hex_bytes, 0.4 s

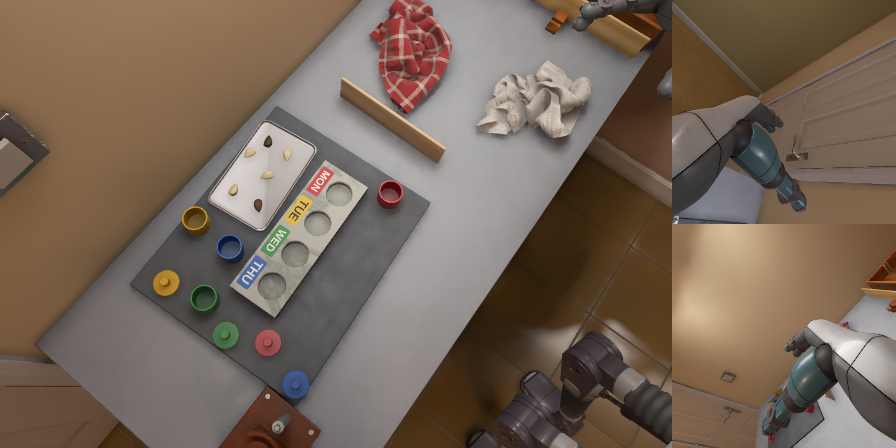R 396 531 413, -86 8 -51, -50 13 86, 119, tips 21 -14 152, 30 130 154, 6 130 155. L -149 430 -138, -85 18 49, 38 -42 82, 119, tips 21 13 152, 30 -130 154, 6 -130 154. Base. Camera 870, 4 95 31, 100 -4 0

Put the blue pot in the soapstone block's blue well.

80080080080080080000080080080080080080080080080080080080080080080000080080080080080080080080080077DA28800
